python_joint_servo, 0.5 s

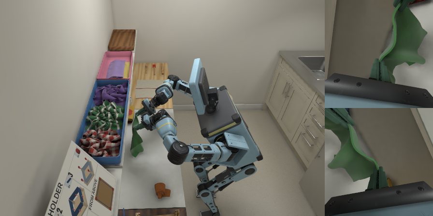R joints 131 41 -83 117 47 -73 3, 621 -125 269, 84 18 -51, 54 -31 78, 3. L joints 141 20 -94 105 50 -79 5, 621 17 267, 83 -9 -55, -55 -11 -83, 3. Torso joints 314. Base. Camera 532 1171 1348, -5 -78 -62, -100 5 2
right.servo_j([2.281, 0.724, -1.445, 2.035, 0.813, -1.271, 0.058])
right.gripper.move(0.003)
left.servo_j([2.453, 0.354, -1.633, 1.837, 0.869, -1.375, 0.081])
left.gripper.move(0.003)
torso.move(0.314)
base.move(0.000, 0.000, 0.000)

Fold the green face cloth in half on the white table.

right.servo_j([2.248, 0.747, -1.481, 2.079, 0.822, -1.254, 0.080])
right.gripper.move(0.004)
left.servo_j([2.421, 0.362, -1.667, 1.879, 0.877, -1.368, 0.115])
left.gripper.move(0.005)
